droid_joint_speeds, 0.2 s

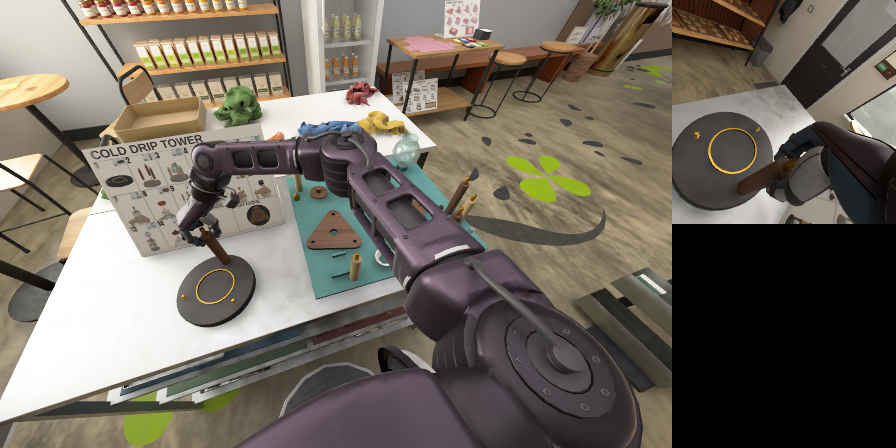R joints 86 12 -96 67 116 -57 -49, 530 93 957, 0 -2 -100, -8 100 -2, 21, tips 12 21 105, 20 55 105, 5 54 106, -8 34 55, -18 33 49. Torso joints 680. Base. Head -28 52. Camera 119 -36 1395, 55 -29 -78, -46 -89 0

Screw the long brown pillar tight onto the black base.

[0.46, 0.23, -0.73, 0.97, -1.10, 1.13, 2.75, 0.96, 0.005, 0.053, -0.016, -0.003, -0.022, -0.008, 0.000, -0.027, -0.013, 0.000, 0.002, -0.007, 0.004, 0.005, -0.011, 0.000, 0.000, 0.000, 0.00, 0.00, 0.00]
